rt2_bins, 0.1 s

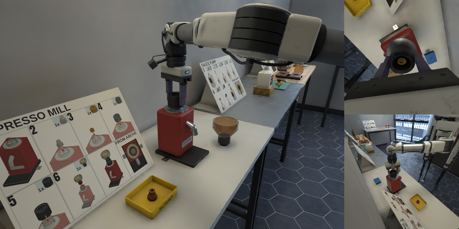R 847 -110 216, 0 1 -100, 91 -42 -1, 60. Camera 524 583 471, 41 -83 -38, -90 -44 -1

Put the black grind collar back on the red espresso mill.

0 128 128 128 128 128 128 140
